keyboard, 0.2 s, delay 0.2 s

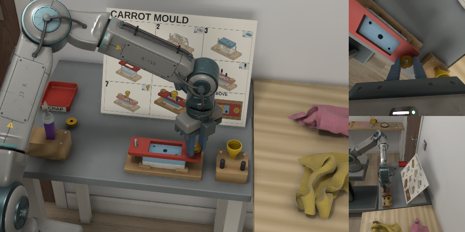R 83 904 883, -1 100 0, 79 1 61, 27. Base. Camera 982, 2 67 74, 100 -3 0

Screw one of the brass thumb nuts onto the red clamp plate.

> a3 e25 x27
